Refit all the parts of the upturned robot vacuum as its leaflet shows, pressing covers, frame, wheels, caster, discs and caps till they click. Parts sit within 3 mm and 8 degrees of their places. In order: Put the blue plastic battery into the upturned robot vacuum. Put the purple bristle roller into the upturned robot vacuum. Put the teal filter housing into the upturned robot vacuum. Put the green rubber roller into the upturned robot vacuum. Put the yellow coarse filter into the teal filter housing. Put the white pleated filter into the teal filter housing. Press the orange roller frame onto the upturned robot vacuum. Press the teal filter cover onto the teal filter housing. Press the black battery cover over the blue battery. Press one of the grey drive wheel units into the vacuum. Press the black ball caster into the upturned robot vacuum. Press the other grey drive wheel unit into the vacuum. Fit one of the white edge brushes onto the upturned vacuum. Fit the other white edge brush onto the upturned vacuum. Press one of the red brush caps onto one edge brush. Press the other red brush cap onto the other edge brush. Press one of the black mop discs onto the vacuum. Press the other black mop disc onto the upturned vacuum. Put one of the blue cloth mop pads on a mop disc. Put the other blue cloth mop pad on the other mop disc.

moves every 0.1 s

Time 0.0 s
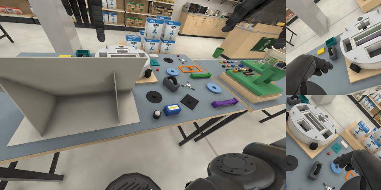C546 R568507318500600500452500588096t515488623i521606624m504606625r487607622l472604602e622518273 L473517321500600500548500412096t515512623i521394624m504394625r487393622l472396602e429509260 E470534

R500499498 L500499498
R500497498 L500497498
R500492497e502493496 L500491497e504498501
R500486496501500500500e504486493 L500485496501500500500e506494501
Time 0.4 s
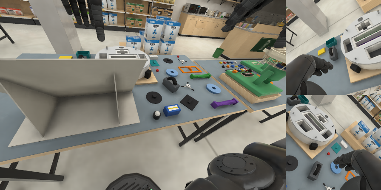C546 R567507319500600500452500588096t515488623i521606624m504606625r487607622l472604602e622519273 L472516322500600500548500412096t515512623i521394624m504394625r487393622l472396602e429510260 E470534

R501480495e505480491 L501480496e507487498
R501477496e504475490 L501477497e509483497
R500473498e503470489 L500472498e511480496
R499473499e503469489 L500473498e511480496
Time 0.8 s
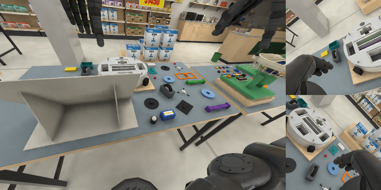C543 R564508325500600500451500587096t515488623i521606624m504606625r487607622l472604602e620519276 L469517327500600500549500413096t515512623i521394624m504394625r487393622l472396602e429514265 E470534

R499475499e504472491 L499476499e509481496
R499476499501500501500e504474492 L499477499501500501500e508481496
R499478499e504476493 L499479499e507482496
R500478499e503476494 L500479499e507481496
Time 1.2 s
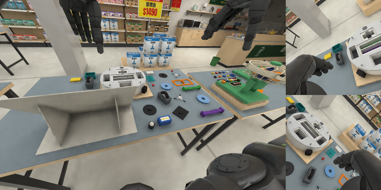C540 R560510331499600501451499587096t515488623i521606624m504606625r487607622l472604602e617518278 L465519333499600501549501413096t515512623i521394624m504394625r487393622l472396602e428518269 E470534

R499480499e503476495 L499480499e506481496
R499479500e503475495 L499479499e507481497
R499478500e502474495 L499478499e507481497
R499477499500500500500e501474495 L499478499e508480497
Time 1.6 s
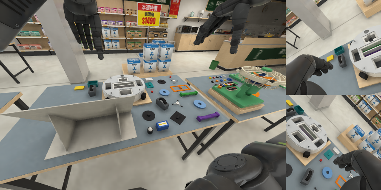C538 R557512336499600501451499587096t515488623i521606624m504606625r487607622l472604602e615518281 L462521338499600501549501413096t515512623i521394624m504394625r487393622l472396602e428521272 E470534

R498479499e501476496 L498480500e507482497
R498479500e501476496 L498480500500500499500e507482498
R499480500e502478497 L499481500e506483498
R499479500e501476497 L499479500e507481498
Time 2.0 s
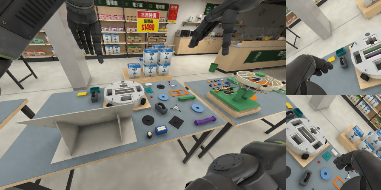C536 R555513340499600501450499587096t515488623i521606624m504606625r487607622l472604602e613517283 L460522342500600501550501413096t515512623i521394624m504394625r487393622l472396602e428523274 E470534

R499480500e501477498 L499480499e507482499
R498480500500500499500e501477498 L498481499e507483499
R498479500e501478498 L498481500500500500500e507483499
R498479500500500500500e501478498 L498481500e508483500
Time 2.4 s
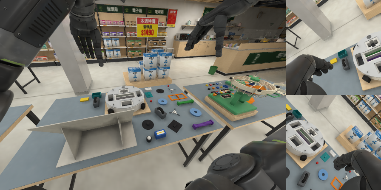C535 R553514344500600500450500587096t515488623i521606624m504606625r487607622l472604602e612516285 L457524345500600501550501413096t515512623i521394624m504394625r487393622l472396602e428525277 E470534

R498480500e502480499 L499482500e508484501
R499484500e503482500 L499485500500500500500e506487502
R499490500e503488500 L499490500e505492503
Re502495501 L498496500e504499503
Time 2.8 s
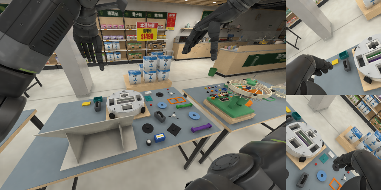C534 R551517346500600500450500587096t515488623i521606624m504606625r487607622l472604602e611516286 L456526347500600500550500413096t515512623i521394624m504394625r487393622l472396602e428528279 E470534

hold
hold
L499498498500500500500
hold
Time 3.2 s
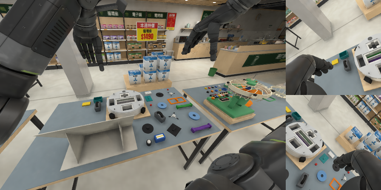C534 R551517346500600500450500587096t515488623i521606624m504606625r487607622l472604602e611516286 L456527347500600500549500413096t515512623i521394624m504394625r487393622l472396602e429529279 E470534

E500501
R499498499 E501516
E504540
E506563
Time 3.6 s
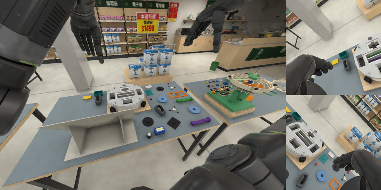C539 R552515346500600500451500587096t515488623i521606624m504606625r487607622l472604602e612514286 L457525348500600500549500413096t515512623i521394624m504394625r487393622l472396602e429527281 E470539

E506568
E505551
hold
hold
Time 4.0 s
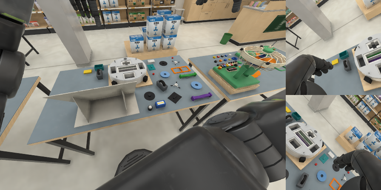C551 R555511348500600500453500588096t515488623i521606624m504606625r487607622l472604602e613510286 L460521352500600500547500412096t515512623i521394624m504394625r487393622l472396602e430523285 E471551

hold
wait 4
Li499500500m500504500
Li498500500m500524497r500516501l500505502
Li496500500m501550480r500543492l502529507
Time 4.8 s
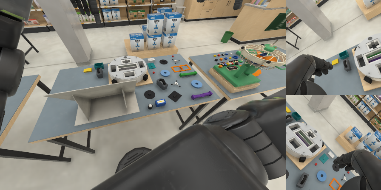C552 R555511348500600500453500588096t515488623i521606624m504606625r487607622l472604602e613510286 L460520352500600500547500412096t515512623i520394624m504402625r487397622l472397603e430522285 E471552

Li495500500m502554456r502562465l506558491
Lm502533457r503547448l507558463
Lm501512474l505532455
hold
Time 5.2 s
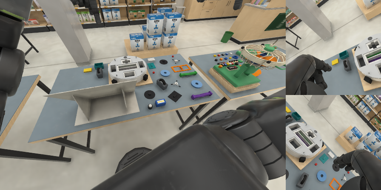C552 R555511348500600500453500588096t515488623i521606624m504606625r487607622l472604602e613510286 L460520352500600500547500412071t515512623i515396624m506455579r490460574l479463573e430522285 E471552

Lm500501495l500499488
Lr500499496l500499495
Ri499500500m500496500 Lr500499496
Ri497500500m500476497r500484501l500495502
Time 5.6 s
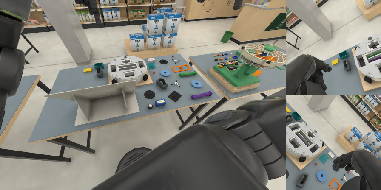C552 R555511348500600500453500588096t515488623i521606624m504605625r487607622l472604602e613510286 L460520352500600500547500412071t515512623i515396624m506456574r490460567l478461560e430522285 E471552

Ri496500500m501450480r500456492l502471507
Ri495500500m502446456r502438465l506442491
Rm502467457r503453448l507442463
Rm501488474r502480458l505468455
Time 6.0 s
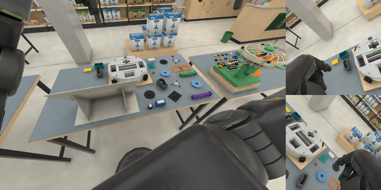C552 R555511348500600500453500588073t515488623i516605624m506546585r489542589l478545593e613510286 L460520352500600500547500412071t515512623i515396624m506456574r490460566l478461560e430522285 E471552

Rr501497481l501493468
Rm500499495l500502488
Rr500500498l500501496
Rr500501496l500500498
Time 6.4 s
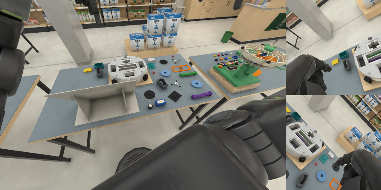C552 R555511348500600500453500588072t515488623i515605624m506544575r490539569l479539561e613510286 L460520352500600500547500412071t515512623i515396624m506456574r490460566l478461560e430522285 E471552

R498499499t500502501i500494502 Lt500498501i500502501
R492504499t500507502i500487502 L494502494t500493501i500507501e490499497
R484511498500498500500t500512501i500484501 L488505487500501500500t500488501i500512501e476500493
R475519497499494500500t500513501i500488500 L480509479500503500500t500486501i500512500e465502490
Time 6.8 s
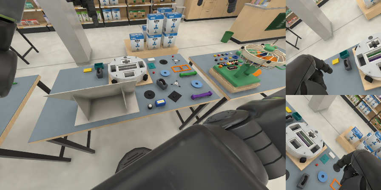C552 R552513348500600500452500588059t515494624i515592626m506544574r490540566l478539560e613510287 L458522350500600501546501411061t515507624i515404626m506456574r490460566l478461560e425523284 E471552

R468525496500489500500i500492500 L475512473500505499500i500511500e456506485
R463530496500486500500 L470514469499507499500i500504500e450505478
R460533496500484500500t500504499 L467515465499510500500t500497498i500504500e446503470
R458535496500482500500t500498500i500498500 L466517463499512500500t500501500i500503500e445501462
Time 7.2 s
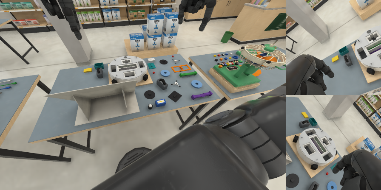C552 R538526347501600500436501577045t515504625i515585626m506544574r490540566l478539560e612512292 L446528338500600501537501407045t515495625i515414626m506456574r490460566l478461560e404525275 E471552

R457535495500482501500t500513500i501484498m500500498r500500498l501501498 L466518462499512499500t500486500i501518499m500500498r500500498l501500498e447498454
R457536495500482501500t500501499i500500499m500499500r500500501l501500500 L466517461499512499500t500497500i500501500m500501500r499500500l501500500e451498449
R458535495500482501500t500500499r500500501 L466517461499512500500m500500501r500500501e457508451
R461532496500484500500t500500499i499508500m500500501r500500501l500500501 L466516461500512500500t500503500i499491500m500500501r500500501l500500501e463518455
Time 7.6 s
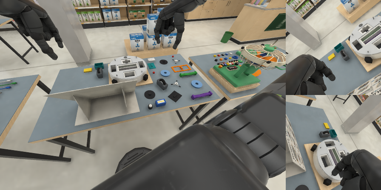C552 R520541345501600500418501558039t515508625i515581625m506543574r490540566l479539560e608511299 L433535322500600500521500402037t515490625i516419626m506457574r490460566l479461560e384526255 E471552

R465528497500487501500t500501500i500503501 L466517462500512499500t500501500
R472523497500491501500 L466517462499512499500
R479517497500495501500 L466518462499511500500
R487509498 L467517462499511500500
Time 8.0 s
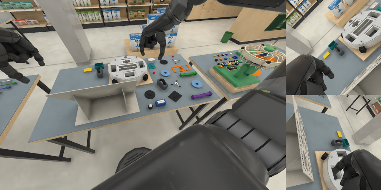C552 R508552344501600499411501546040t515509624i515584626m506544574r490540566l479539560e602507305 L419543307500600500504500400040t515491625i515416625m506456574r490460566l479461560e371537236 E471552

L467517463499511500500
L471515467500510500500
L474513470500507500500
R501500500 L479510476500504500500
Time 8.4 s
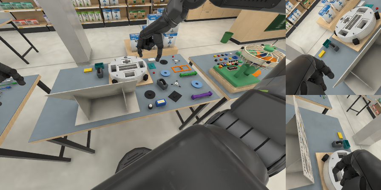C552 R507552344500600499411500545040t515509624i515584626m506544574r490540566l479539560e601507306 L406550293500600500490500401040t515491625i515416625m506456574r490460566l479461560e366545215 E471552

L484508483
L491505490499501500500
hold
hold
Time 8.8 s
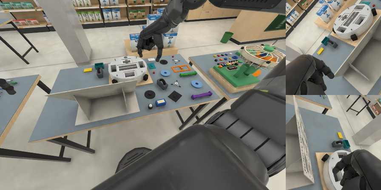C552 R507553344500600499411500545040t515509624i515584626m506544574r490540566l479539560e601507306 L401553288500600500488500401040t515491625i515416625m506456574r490460566l479461560e366547207 E471552

hold
hold
R500499500
R500498500
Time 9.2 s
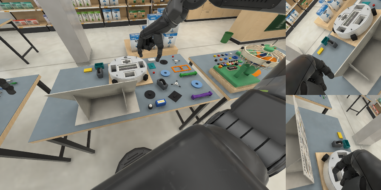C552 R507552344500600499411500546040t515509624i515584626m506544574r490540566l479539560e601507306 L401553288500600500488500401040t515491625i515416625m506456574r490460566l479461560e366547208 E471552

hold
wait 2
E495498
E475489
E444474
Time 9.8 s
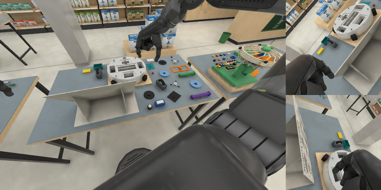C551 R504552345500600499410500543040t515509624i515584626m506544574r490540566l479539560e599507309 L400553285500600500491500400040t515491625i515416625m506456574r490460566l479461560e367547204 E470551

E410458
E384445
E372440
E376441
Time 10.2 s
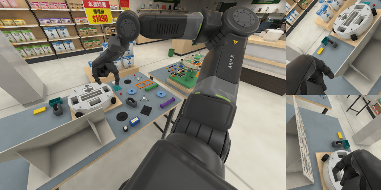C539 R456556333500600500400500501040t515509624i515584626m506544574r490540566l479539560e558511341 L387557235500600500534500406040t515491625i515416625m506456574r490460566l479461560e391551148 E445539

E396451
E429467
hold
hold
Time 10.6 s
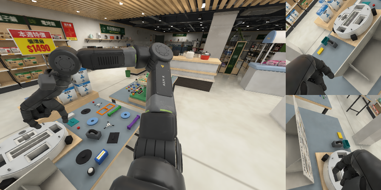C529 R421560309501600500407500465040t515509624i515584626m506544574r490540566l479539560e513514353 L393560193500600500566500425040t515491625i515416625m506456574r490460566l479461560e428555113 E424529

hold
hold
hold
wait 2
E507500
